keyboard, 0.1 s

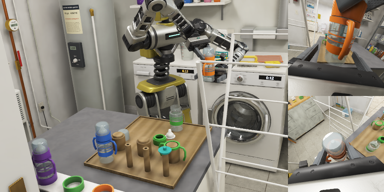R 280 357 1399, 39 58 -72, -88 0 -47, 57. L 274 459 1388, -62 1 -79, -79 0 62, 110. Base. Camera 655, -3 36 93, 100 8 0

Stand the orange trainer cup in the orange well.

R> x10 B 0 0 0.1
